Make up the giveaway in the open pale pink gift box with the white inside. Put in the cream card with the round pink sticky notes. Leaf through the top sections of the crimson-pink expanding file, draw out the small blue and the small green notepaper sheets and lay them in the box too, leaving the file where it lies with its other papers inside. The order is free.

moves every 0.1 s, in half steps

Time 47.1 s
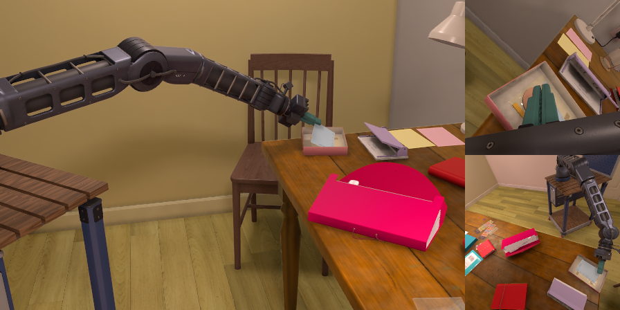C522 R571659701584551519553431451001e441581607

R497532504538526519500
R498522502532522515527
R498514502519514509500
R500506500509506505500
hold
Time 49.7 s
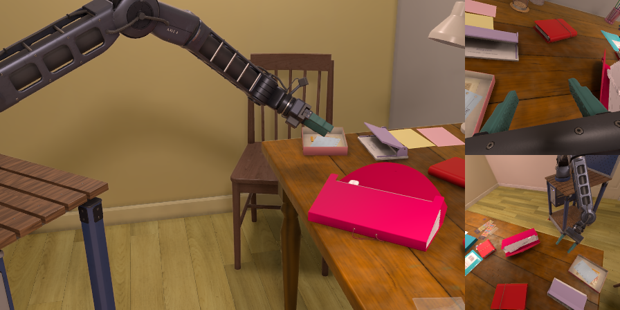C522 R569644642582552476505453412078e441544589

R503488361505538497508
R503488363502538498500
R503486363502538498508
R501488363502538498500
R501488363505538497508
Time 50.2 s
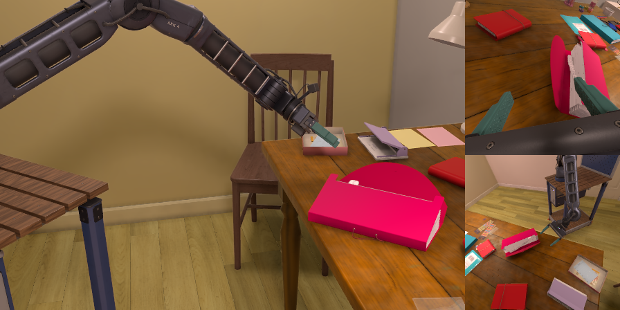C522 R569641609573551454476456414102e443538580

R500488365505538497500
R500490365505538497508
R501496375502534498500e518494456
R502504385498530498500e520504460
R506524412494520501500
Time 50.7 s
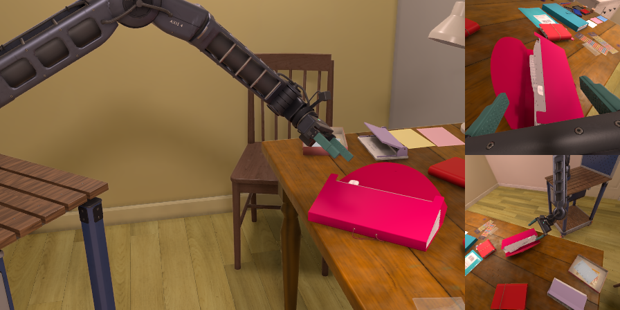C522 R569640581560550437454458422110e446535571

R511542437488512502500
R513556461485506506500
R514558472483502506500
R510548483487500504500
R507534491490498503500
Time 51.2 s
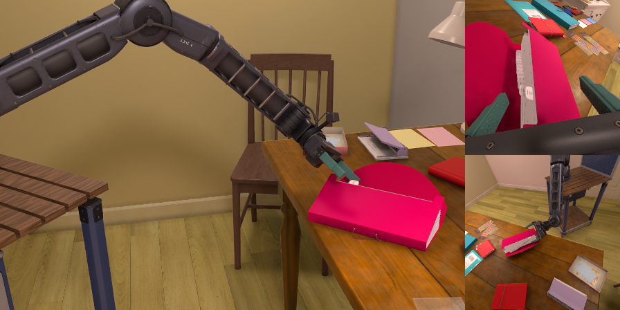C522 R572652573556546431453449428110e451546571

R505518497
hold
hold
hold
R501500492498500502500
R502502484495500503500
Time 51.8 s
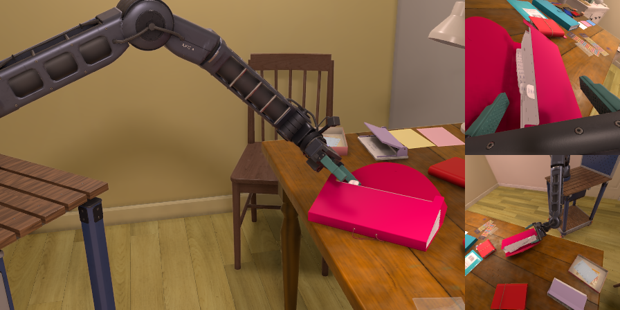C522 R572653573556545430454447429110e452548572

R502502474494500503500
R502502472494500503500
R501496478495500503500
R500490486495500503500
R497474490497502504500
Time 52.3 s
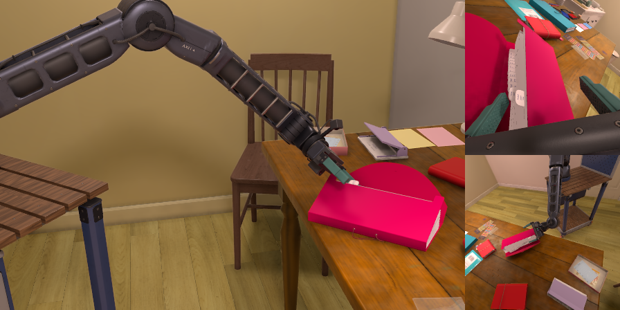C522 R573653568555543428455443431110e452548571

R497462490495502505500
R500458486495504509500
R504464482492506515500
R511482479487510520500
R519500478480512526500
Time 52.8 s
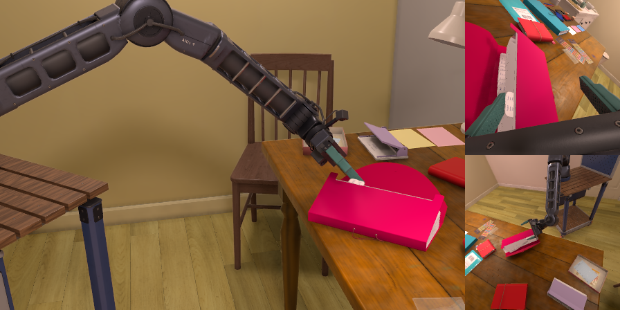C522 R573646565548544424458435436110e452546569

R525514483473514533500
R526514485469516538500
R522510487465516536500
R518504484465512532500
R513500482468504524500
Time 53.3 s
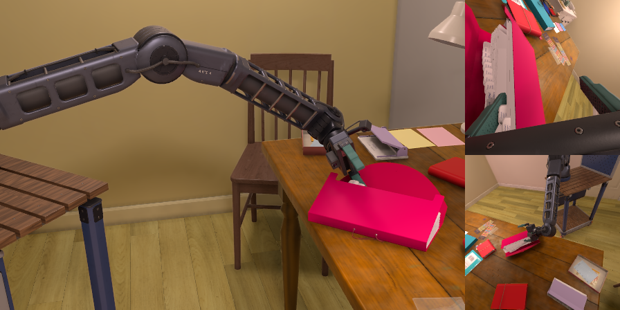C522 R578648561529535411472414457110e459569571

R509498479474498517500
R505498480481496509500
R504500486487496504500
R501498492
R501500496496498501500
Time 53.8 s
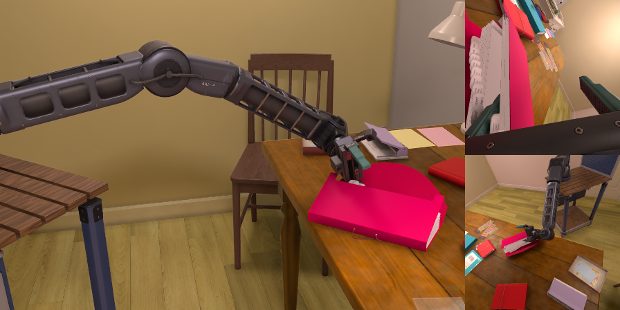C522 R580648558528525407480407469110e459576573

hold
hold
hold
R498496498502498498500
R497492495505498497500
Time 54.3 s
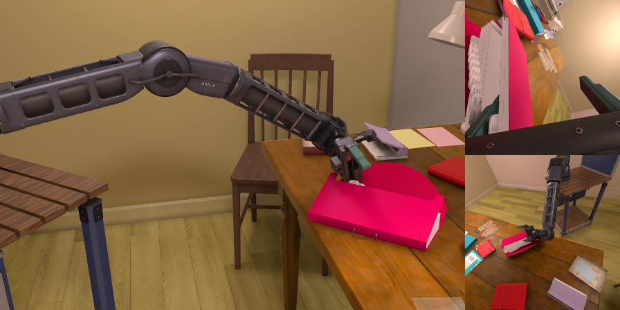C522 R580648557528524407480407470110e459575573

R495488493505498497500
R495490493505500497500
R491496495504508501500
R486500496505518505500
R482504498507530511500
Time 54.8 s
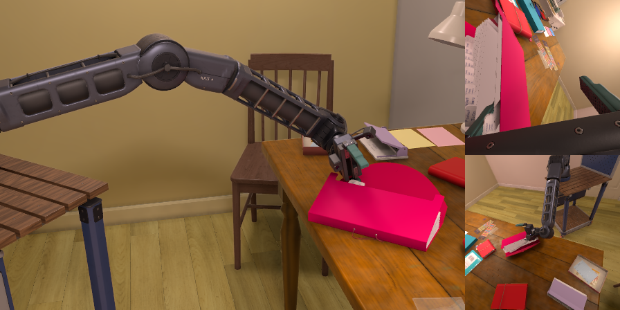C522 R578646556527526407478408467110e459572571

R478506499508538513500
R478508501508538515500
R481508503504532513500
R487508504501520510500
R495506505
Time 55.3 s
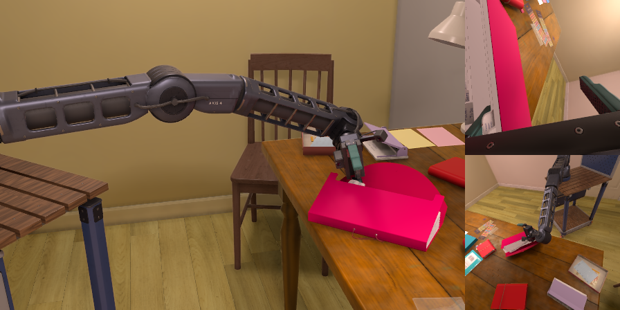C522 R574648556499533405479407468110e462592570

R503502510498498500500
R506500515499490494500
R508498517501488492500
R506496515503488492500
hold
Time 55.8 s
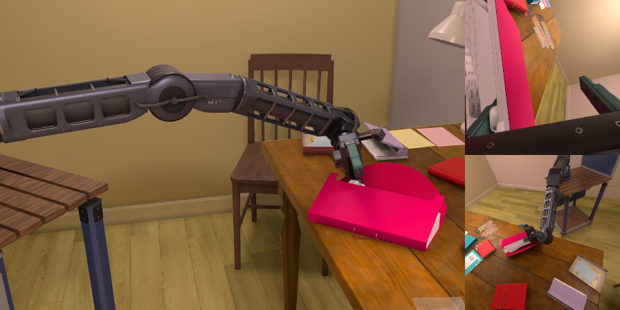C522 R575648559505532406478408467110e461589572

hold
R502500500500498500500
R500498500
hold
hold
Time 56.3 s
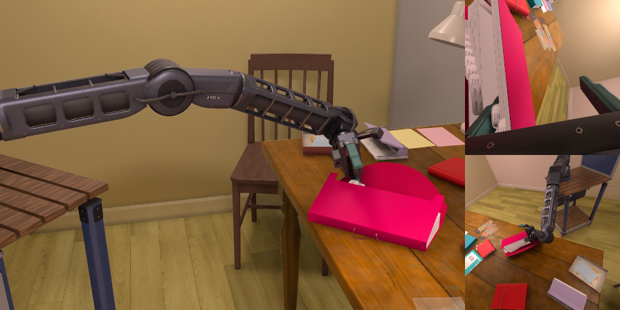C522 R575648560507533406478408466110e461587572

R501500504503498496500
R505500509505494493500
R506498515510488487500
R506500517512486484500
R504500517515486482500
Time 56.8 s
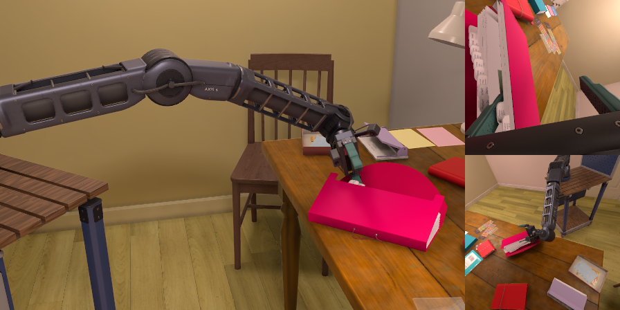C522 R576648562515536408474411461110e460579572

R500502512514488484500e493436489
hold
R498500502
hold
hold
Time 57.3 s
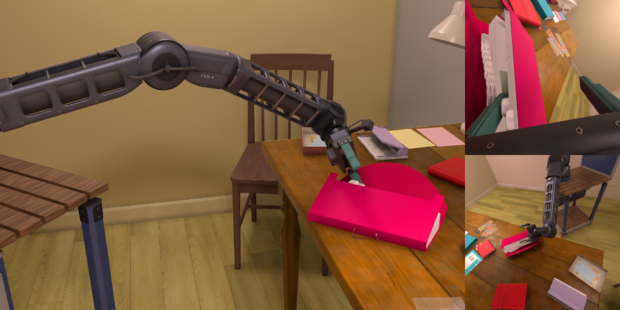C522 R576648563522540411470416454110e459571571

hold
R495500503500500498500
R493500507
R486498512501498496500
R480500515501496496500
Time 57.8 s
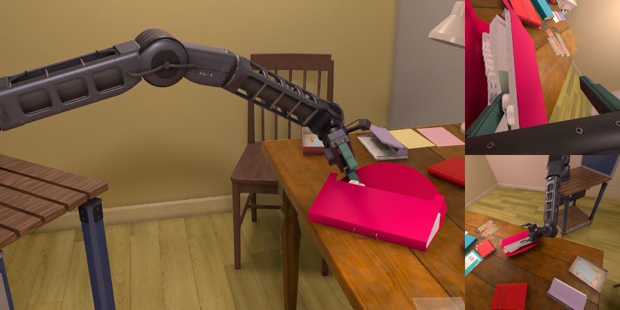C522 R574648565523540411469417454110e458569571

R473498519501492494500
R471502520499488492500
R471498520497484490500
R469500522495482489500
R469498522495480489500
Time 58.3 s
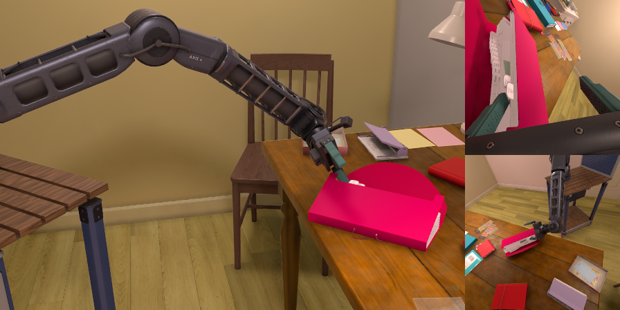C522 R568648569535537414469418452110e454558575

R469500520493480489500
R475498517495484489500
R480498513495488493500
R489498507
R495500503498496498500
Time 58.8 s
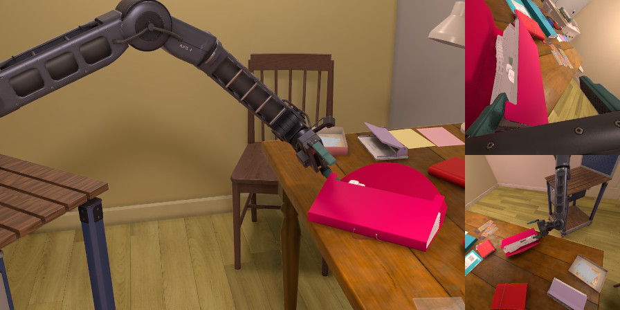C522 R564648572546531417469418452110e449550579

hold
hold
hold
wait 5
R506494503494500503500
R512488502489502509500
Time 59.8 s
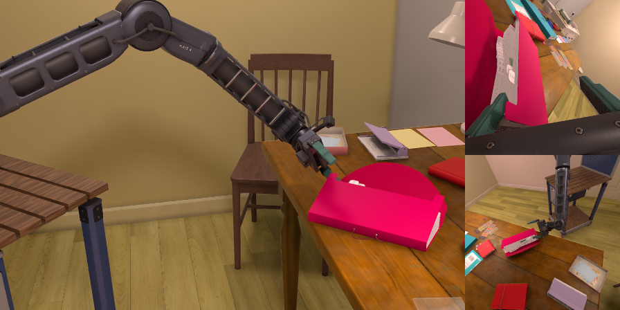C522 R564648572546530417469418453110e449551579

R525484497482502512500
R536484491482502514500
R547488482484502512500
R554490475488504511500
R555496469491504509500
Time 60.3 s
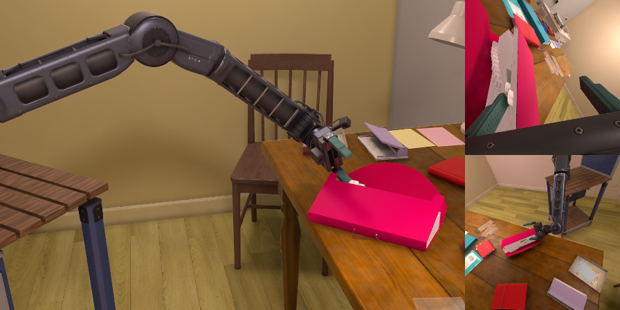C522 R573645569541524412476410464110e453560579

R552496471491504507500
R546498472491502505500
R536498475494500503500
R523498477496500501500
R511500479500504502500
